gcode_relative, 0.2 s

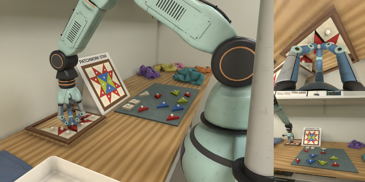R 535 53 50, 0 0 -100, 92 38 0, 7, tips 0 -15 146, 12 6 145, -6 3 144. Base. Camera -2 550 419, 42 -85 -33, -90 -45 1

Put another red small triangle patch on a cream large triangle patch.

G91 G1 X-0.8 Y0.1 Z-5.4 A0.0 B0.0 C0.0 S0.0
